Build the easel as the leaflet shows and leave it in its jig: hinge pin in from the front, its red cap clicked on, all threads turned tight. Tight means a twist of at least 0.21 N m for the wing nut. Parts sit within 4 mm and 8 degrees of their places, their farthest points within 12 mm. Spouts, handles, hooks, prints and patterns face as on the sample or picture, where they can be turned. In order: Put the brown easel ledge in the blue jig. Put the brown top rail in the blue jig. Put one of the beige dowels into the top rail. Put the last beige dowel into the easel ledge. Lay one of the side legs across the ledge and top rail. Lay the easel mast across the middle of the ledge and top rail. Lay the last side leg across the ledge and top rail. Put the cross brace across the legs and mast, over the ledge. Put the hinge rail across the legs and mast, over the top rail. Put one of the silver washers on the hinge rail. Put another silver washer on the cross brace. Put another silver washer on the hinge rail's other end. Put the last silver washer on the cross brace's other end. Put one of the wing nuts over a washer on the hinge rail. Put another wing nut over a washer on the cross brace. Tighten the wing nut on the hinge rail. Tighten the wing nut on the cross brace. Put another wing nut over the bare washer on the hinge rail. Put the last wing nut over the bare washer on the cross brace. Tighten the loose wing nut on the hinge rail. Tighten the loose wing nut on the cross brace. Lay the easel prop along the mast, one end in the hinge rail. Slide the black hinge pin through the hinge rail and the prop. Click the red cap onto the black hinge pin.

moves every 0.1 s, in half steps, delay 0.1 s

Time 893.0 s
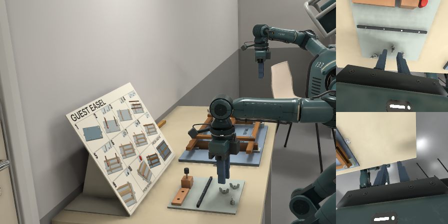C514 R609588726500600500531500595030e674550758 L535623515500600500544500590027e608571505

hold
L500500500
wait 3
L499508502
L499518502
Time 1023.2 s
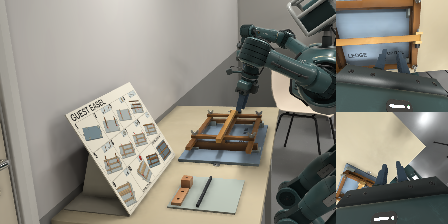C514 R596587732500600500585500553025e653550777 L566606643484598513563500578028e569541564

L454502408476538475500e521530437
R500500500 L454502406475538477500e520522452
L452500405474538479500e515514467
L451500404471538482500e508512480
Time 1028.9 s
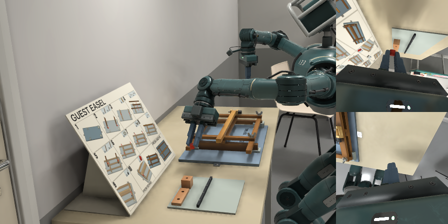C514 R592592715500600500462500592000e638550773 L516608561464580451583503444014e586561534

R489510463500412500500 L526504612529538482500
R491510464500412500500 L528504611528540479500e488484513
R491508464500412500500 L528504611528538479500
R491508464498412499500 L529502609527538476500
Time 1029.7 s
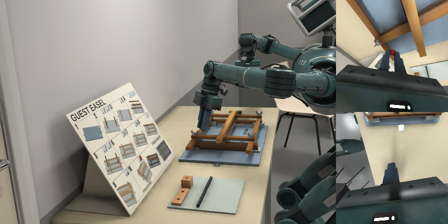C514 R588595699500600500401500487000e622554764 L528609609483598503542510410014e577557544

R492510462498414499500e469508476 L535500605517536470500
R491510464498414499500 L536500603515536469500
R491508464500412500500 L536498603513536469500e455498572
R491510464500412500500 L535498601511536468500e455500583
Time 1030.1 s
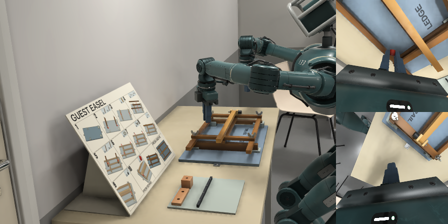C514 R586598692500600500429500430000e615557759 L535608631508599515519514403014e567556558

R492508462500412500500 L536496601508536469500e458504591
R491510464500412500500 L535496599507534468500e461512601
R491510464500412500500 L536496597503534467500e468514610
R491508464500412500500e475506470 L535496594501534466500e474516621
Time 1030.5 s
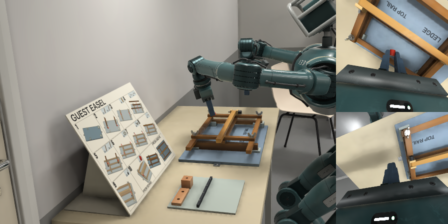C514 R584599685500600500479500402000e609559753 L542607650532593515500516401014e559558580

R491508464500412500500e481488473 L535494594498534467500
R491508464500412500500e480492470 L534494596496532468500
R492510462498412499500e478506469 L534500592495532470500
R491516464498414499500 L536520566495524476500
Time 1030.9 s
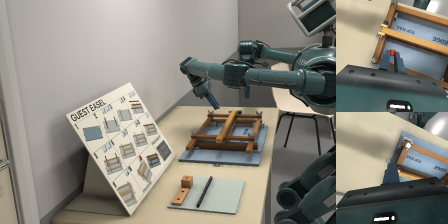C514 R582601676500600500549500413000e604559746 L550607673559581500476517404014e558563610

R491524464500416500500 L536540539495516485500
R494542474500438500500 L526538515
R498560484500462500500 L514524502501502498500
R500556494500482500500 L505514498
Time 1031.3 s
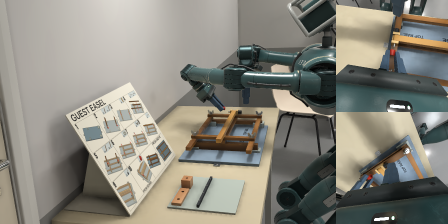C514 R581610670500600500583500444000e600565742 L556613678564576494470517406014e560568618

R501540498 L503508499
R499520502 L501504498
L501502498
R500500500 L500502500
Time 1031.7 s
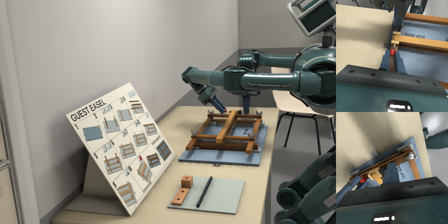C514 R580615670500600500585500447000e600568742 L556615678564576494470518406014e559569617

hold
hold
hold
R495500502 L503502499502498505500
R490500504 L504504495503498510500
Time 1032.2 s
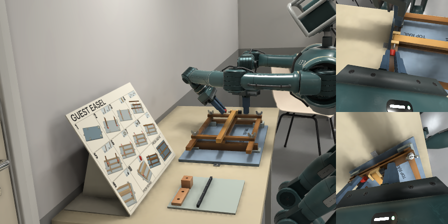C514 R580615670500600500584500446000e600568742 L556615678564577494471518406014e559569616

R490500504 L505502493504500510500
R490500503498500499500 L506502496503500508500
L507500499
R497500501 L507500499
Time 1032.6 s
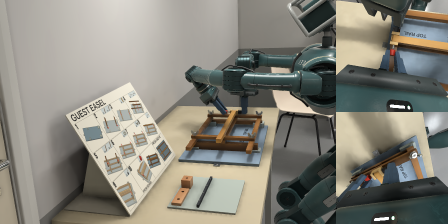C514 R578615671501600499584499446000e600569742 L557616677559581496470518406014e558567612

L507500499
L508500497
hold
hold
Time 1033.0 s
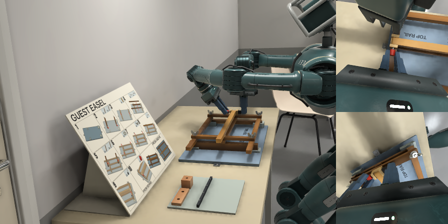C514 R578615671501600499584499446000e600569742 L559615676559581496470518406014e558567611

hold
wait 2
R495502502 L505502498
R490502504 L512502496
R485504505 L515504495
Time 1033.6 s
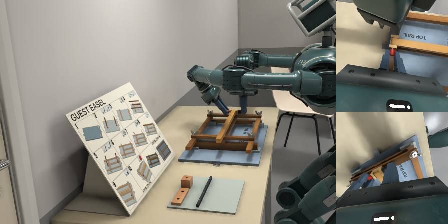C514 R578615671501600499585498447000e600569742 L560615676558581497470518406014e558567610

R483504506 L519508495
R477506508 L525510493
R475506507 L530512491
R475508507
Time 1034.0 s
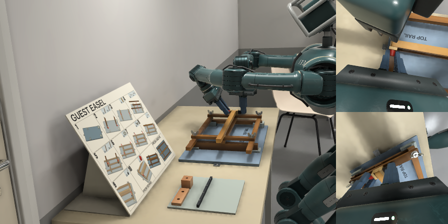C514 R578615671503600498585497448000e600569742 L560616676556583499471518406014e557567607

hold
hold
L525510493
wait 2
R483506506 L520508493
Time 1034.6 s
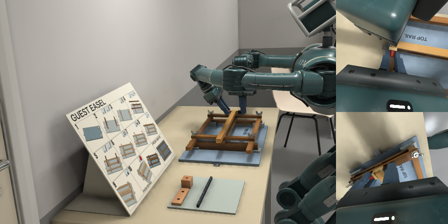C514 R578615671504600498585496448000e600569742 L560616676556583499471518406014e557567607

R488506504 L515506495
R495504502 L510504497
R500502500 L503502499
R504502500 L497500501
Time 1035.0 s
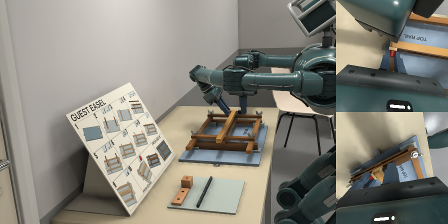C514 R578615671502600499585498447000e600569742 L560616676558581497470518406014e558567609

R508500497 L495500502
R508500497 L493500501
hold
hold
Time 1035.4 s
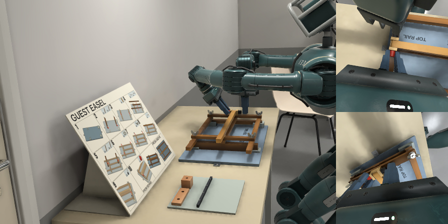C514 R579615670500600499584499446000e600569742 L560616676559580496470518406014e558568610

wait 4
R499502502
hold
hold
hold
L495500502501498503512
hold
hold
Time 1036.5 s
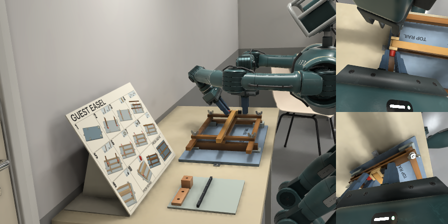C514 R579616670501600499584499446000e600569743 L560616676559581497470518406025e558568610

hold
hold
hold
R500488500 L496488500
R500474500 L493474501
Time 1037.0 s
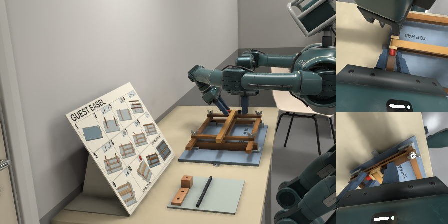C514 R579615670501600499584499446000e600568742 L559615676559581497470518406026e558567610

R498454499 L490452504
R498438499500500500540 L488434504498500499514e507464514
R500426500 L492422503e509456515
R500426500 L497422501
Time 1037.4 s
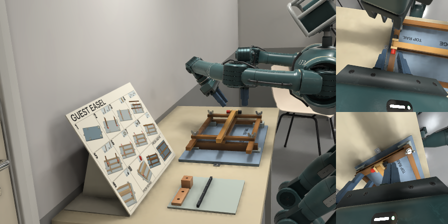C514 R579602670500600499584499446010e600562741 L557602677559581496470517406039e559560612

R500444500 L500440500
R500466500 L500462500
R500486500 L500484500
hold
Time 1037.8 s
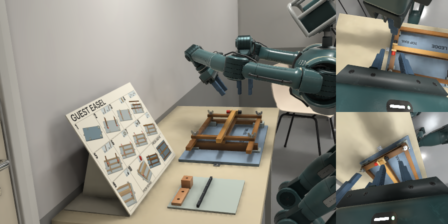C514 R579594670500600499584499446040e601557740 L557592677559581496470517406040e560556613

R500500500
hold
hold
hold
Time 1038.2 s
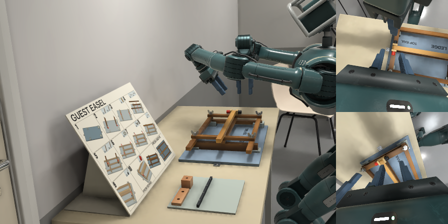C514 R579594670500600499584499446040e601557740 L557592677559581496470517406040e560556613

hold
hold
hold
hold
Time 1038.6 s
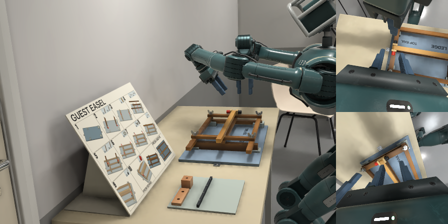C514 R579594670500600499584499446040e601557740 L557592677559581496470517406040e560556613

done
